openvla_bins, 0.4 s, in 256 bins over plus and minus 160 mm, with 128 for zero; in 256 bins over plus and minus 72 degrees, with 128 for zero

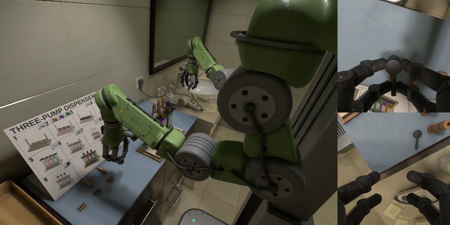R 126 -169 1099, -9 85 52, -55 -48 68, 36, tips 19 -26 147, 18 26 146, -18 27 146, -18 -26 147. L -199 172 657, -8 85 52, -26 49 -83, 16, tips 19 15 146, 18 -17 146, -18 -9 146, -18 9 146. Base. Camera 650, 8 -85 -52

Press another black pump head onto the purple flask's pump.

128 128 128 128 128 128 74 128 128 128 128 128 128 128 128 128 128 128 128 146 70 162 122 191 167 2 128 128 128 128 128 128 128 128 128 128 128 128 128 128 128
